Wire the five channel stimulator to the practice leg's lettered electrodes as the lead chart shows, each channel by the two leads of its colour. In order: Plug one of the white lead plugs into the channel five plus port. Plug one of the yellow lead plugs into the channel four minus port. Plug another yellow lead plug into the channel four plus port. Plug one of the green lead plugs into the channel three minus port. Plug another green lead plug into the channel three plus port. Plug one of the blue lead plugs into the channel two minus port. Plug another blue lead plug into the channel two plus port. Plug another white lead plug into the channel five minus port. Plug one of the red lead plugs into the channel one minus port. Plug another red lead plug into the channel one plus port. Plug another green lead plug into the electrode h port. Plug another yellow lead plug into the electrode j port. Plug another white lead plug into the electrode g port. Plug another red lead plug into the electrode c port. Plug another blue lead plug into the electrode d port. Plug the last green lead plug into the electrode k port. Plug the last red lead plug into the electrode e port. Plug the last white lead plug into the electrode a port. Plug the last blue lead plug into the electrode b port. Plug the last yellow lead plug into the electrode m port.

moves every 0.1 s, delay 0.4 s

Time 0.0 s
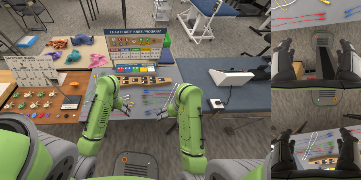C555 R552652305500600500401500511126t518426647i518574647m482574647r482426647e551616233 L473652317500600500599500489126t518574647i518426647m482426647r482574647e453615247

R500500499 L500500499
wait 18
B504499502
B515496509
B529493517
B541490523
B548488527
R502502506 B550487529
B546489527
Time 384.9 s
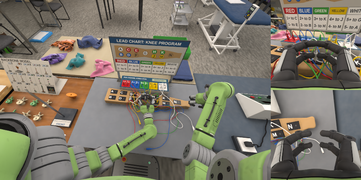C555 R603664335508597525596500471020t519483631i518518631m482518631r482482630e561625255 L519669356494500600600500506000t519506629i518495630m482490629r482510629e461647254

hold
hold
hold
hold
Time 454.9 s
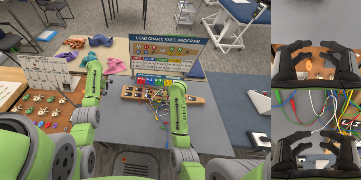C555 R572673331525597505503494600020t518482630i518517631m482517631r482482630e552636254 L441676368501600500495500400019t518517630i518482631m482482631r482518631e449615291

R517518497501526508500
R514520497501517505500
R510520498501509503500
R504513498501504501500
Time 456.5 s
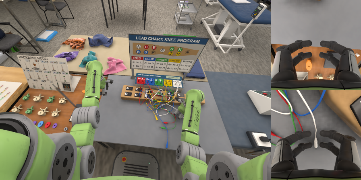C555 R585696329500600499579501562020t518482630i518517631m482517631r482482630e559637257 L441676368500600500495500400019t518517630i518482631m482482631r482518631e449615291

hold
Rt501501500
Rm500501500
hold
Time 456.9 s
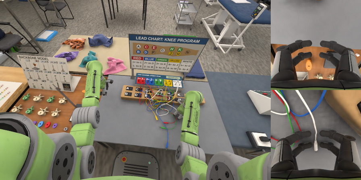C555 R585698330500600500579500562019t518482630i518517630m482517630r482482630e559637257 L441676368501600500495500400019t518517630i518482631m482482631r482518631e449615292

Rt500500501
Ri500501501r500500501
Rm500501501
Rt500502501i500498501m500498501r500502501
R500502498t500504500i500495500m500495500r500505500
R501502497t500504500
Rt500504500i500495500m500495500r500505500
Ri500495500m500495500r500505500
Rt500503500i500495500m500495500r500505500
Rt500503500i500495500m500501500r500499500
Rt500504500i500495500m500501500r500499500
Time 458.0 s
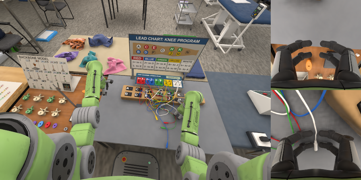C555 R586698329500600500579500562011t519487630i518514630m482514630r482486630e559637257 L441676368501600500495500400019t518517630i518482631m482482631r482518631e449615292

Rt500504500i500495500
Rt500504500i500495500
Rt500504500i500495500
Rt500503497i500493496m500493497r500507497
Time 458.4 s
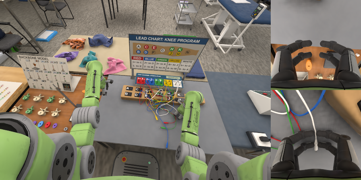C555 R586698329500600500579500562002t519490630i518508631m482512631r482488631e559637257 L441676368501600500495500400019t518517630i518482631m482482631r482518631e449615292

Rt500511492i500482487m500482489r500518489
Rt500517486i500474478m500474481r500526481
Rt500517486i500474477m500474479r500526479
Rt499516488i500475479m500474481r500526481
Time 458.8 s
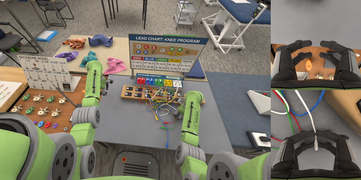C555 R586698329500600500579500562000t519493631i518507632m482513631r482487631e559637257 L441676369501600500495500400019t518517630i518482631m482482631r482518631e449615292

hold
hold
R500497499
R501494499t501516488
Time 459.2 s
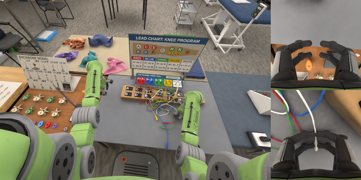C555 R586699329500600500579500562000t519495628i518504629m482510629r482490629e559637257 L441676368500600500495500400019t518517630i518482631m482482631r482518631e449615292

R505490498
R510488495
R516491492500497500500i500474478
R522495490500493500500
R525497489500490500500
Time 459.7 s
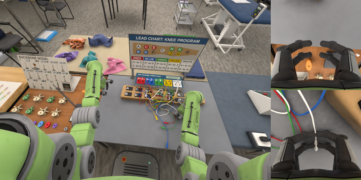C555 R586698329500600500579500562000t518495629i518504629m482510629r482490629e559637257 L441676368500600500495500400019t518517630i518482631m482482631r482518631e449615291

R526498489500490500500
R525498489500490500500
R525498489500490500500
R525497489500491499500
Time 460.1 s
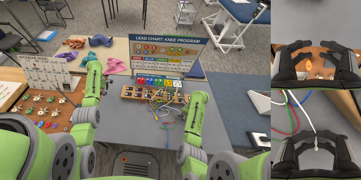C555 R592694326500600500576500565000t519495629i518504629m482510629r482490629e560636256 L441676368501600500495500400019t518517630i518482631m482482631r482518631e449615292

R525497489500491499500
R525497489500490499500
R523498489500491499500
R515499493500495500500
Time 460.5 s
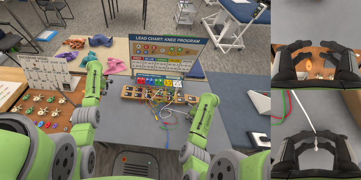C555 R603693322499600500565500576000t519495629i518504630m482510629r482490629e563636256 L441676368501600500495500400019t518517630i518482631m482482631r482518631e449615291

R505499497
hold
hold
hold
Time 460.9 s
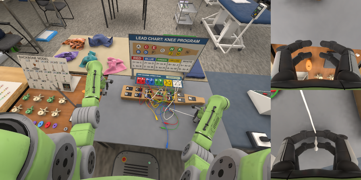C555 R613693318500600500554500584000t519495629i518504630m482510629r482490629e566636256 L441676368501600500495500400019t518517630i518482631m482482631r482518631e449615292

hold
R491501495500503500500
R482503491500506500500
R477504488500508500500
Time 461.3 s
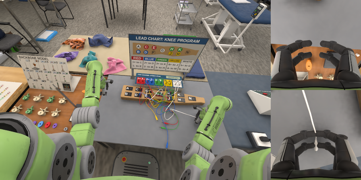C555 R614693317500600500553500585000t519495629i518504630m482510629r482490629e567636256 L441676368500600500495500400019t518517630i518482631m482482631r482518631e449615291

R476503489500508500500
R476504489500508500500
R479504490500507500500
R487506493
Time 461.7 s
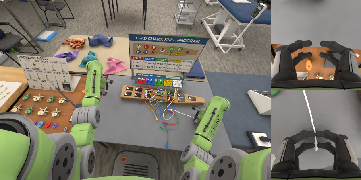C555 R611693315500600500556500583000t519495629i518504630m482510629r482490629e564637254 L441676368500600500495500400019t518517630i518482631m482482631r482518631e448615291

R495507497500502501500
R499506499
R500504500
hold
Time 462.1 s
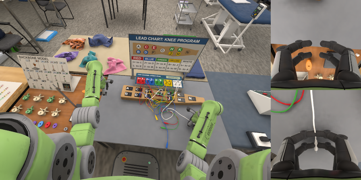C555 R601695311500600500565500576000t519495629i518504630m482510629r482490629e558638247 L441676368500600500495500400019t518517630i518482631m482482631r482518631e449615292

R500500499
Re500504500
hold
hold
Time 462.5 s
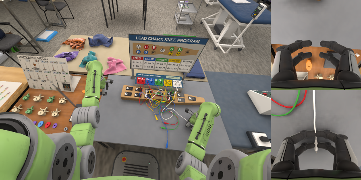C555 R600698311500600500567500574000t519495629i518504630m482510629r482490629e557638246 L441676368500600500495500400019t518517630i518482631m482482631r482518631e449615292

hold
hold
hold
hold
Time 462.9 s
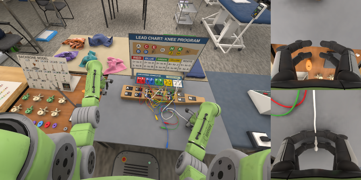C555 R600697310500600500567500575000t519495629i518504630m482510629r482490629e558639246 L441675368500600500495500400019t518517630i518482631m482482631r482518631e449615292

hold
Rt499515488i500475479m500475481r500525481
Rt499508494i500485488m500483489r500517489
Rt500495500i500502498m500498498r500502498
Rt500488502i500513500m500507501r500493501
Rt500487503i500515501m500508501r500492501
Rt500489502i500513501m500508501r500492501
Rt500497500i500505501m500504501r500496501
Rt500501500i500500501m500501501r500499501
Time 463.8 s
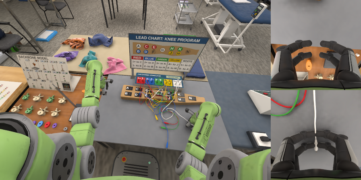C555 R600697311500600500567500574000t518493629i518504629m482510629r482490629e558639246 L441675368500600500495500400019t518517630i518482631m482482631r482518631e449615292

Rm500499500r500501500
hold
hold
hold
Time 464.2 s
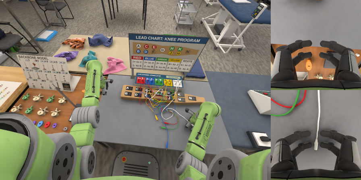C555 R600697311500600500567500574022t518481631i518519630m482519631r482481631e558639246 L441675368500600500495500400019t518517630i518482631m482482631r482518631e449615292

R500498499
R500494499
R500488499
R500483499
R500481500
R500482499
R500486499
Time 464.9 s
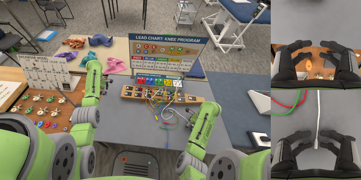C555 R600695310500600500567500574020t518482631i518518631m482518631r482482631e557638246 L441675368500600500495500400019t518517630i518482631m482482631r482518631e449615292

R500492500
hold
hold
hold
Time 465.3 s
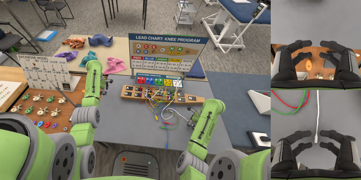C555 R600688310500600500567500574020t518482631i518517631m482518631r482482631e558636247 L441675368500600500495500400019t518517630i518482631m482482631r482518631e449615292

hold
hold
R499500499
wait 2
R500489503501504500500
R501480507502509500500
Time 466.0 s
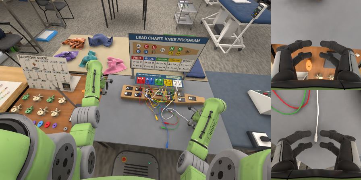C555 R600687311500600500567500574020t518482631i518517631m482518631r482482631e558636247 L441675368500600500495500400019t518517630i518482631m482482631r482517631e449615292

R502478513504518501500
R503482517506526502500
R504485520508532502500
R504488522509535502500
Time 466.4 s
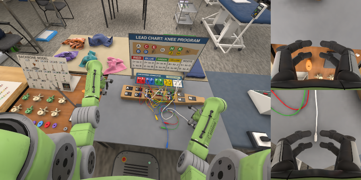C555 R600684312500600501570499572020t518482631i518517631m482518631r482482631e558635247 L441675368500600500495500400019t518517630i518482631m482482631r482518631e449615292

R503491523509536503500
R504493523509535502500
R503496521508532502500
R503497518508528501500
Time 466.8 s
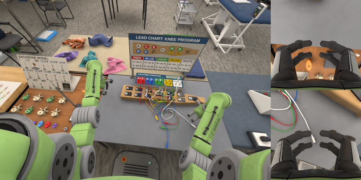C555 R601677320500599510592496539020t518482631i518517631m482518631r482482631e560631250 L441675368500600500495500400019t518517630i518482631m482482631r482518631e449615292

R502499515506522501500
R501502512504515501500
R501502507503508500500
hold
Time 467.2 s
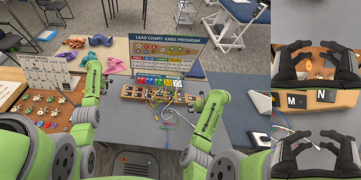C555 R603675330504598521600498490020t518482631i518517631m482518631r482482631e561630252 L441675368500600500495500400019t518517630i518482631m482482631r482518631e449615292

Re501506502
R500499499500500500500
R500499499
hold
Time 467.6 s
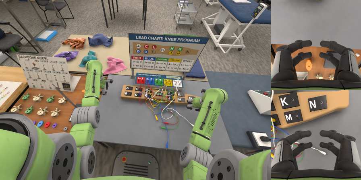C555 R604675334508597525596500471020t518482631i518517631m482518631r482482631e561630253 L441675368500600500495500400019t518517630i518482631m482482631r482517631e449615291

L501499499
L509494500500499500500
L520488499500496500500
L534487494500492500500
L545490487500487500500
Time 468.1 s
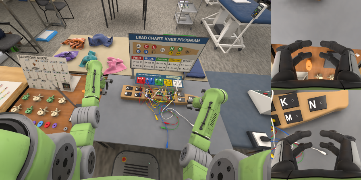C555 R604675334508597525596500471020t518482631i518517631m482518631r482482631e561631253 L441675368500600500495500400019t518517630i518482631m482482631r482518631e449615292

L553494479500483500500
L556496474500481500500
L557498471500479499500
L556499469500479499500
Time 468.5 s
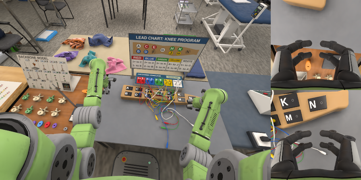C555 R604675334508597525596500471020t518482631i518517631m482518631r482482631e561631253 L449672368500600500501500400019t518517630i518482631m482482631r482518631e452613290

L555501467499479499500
L554502465499479499500
L553503464500478499500
L553503462500478499500
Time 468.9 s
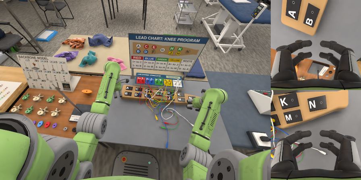C555 R604675334508597525596500471020t518482631i518517631m482518631r482482631e561631254 L472670358500600501528501404019t518517630i518482631m482482631r482518631e459612282

L551504460499479499500
L550505460499480499500
L549505458499480499500
L548505457500480499500
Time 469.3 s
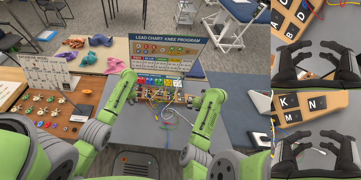C555 R604675334508597525596500471020t518482631i518517631m482518631r482482631e561631254 L495671344500600501556501417019t518517630i518482631m482482631r482518631e464610273

L546507455500481499500
L543507454499482499500
L537507457499485499500
L530507461499488499500
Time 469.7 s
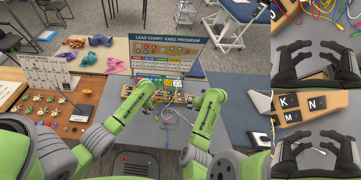C555 R604675334508597525596500471020t518482631i518517631m482518631r482482631e561631254 L516672327499600501578501437019t518517630i518482631m482482631r482518631e468608267

L521507468500493499500
L512507475500496499500
L504505486
hold
